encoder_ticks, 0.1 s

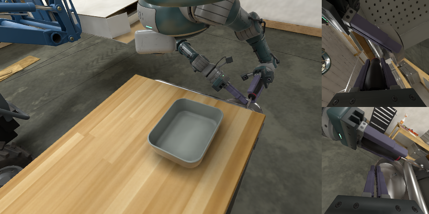R joints -21 -9 -80 81 20 -37 105, -100 270 843, -28 82 -50, 80 49 35, 5. L joints -61 -12 40 45 -7 107 94, -87 303 900, 92 40 0, -16 37 -92, 32. Torso joints 592. Camera 419 609 1395, -30 -66 -69, -84 53 -14
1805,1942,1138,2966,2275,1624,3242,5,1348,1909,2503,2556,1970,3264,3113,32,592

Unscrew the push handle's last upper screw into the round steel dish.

1805,1943,1137,2967,2275,1626,3241,0,1352,1904,2519,2558,1954,3259,2773,0,592
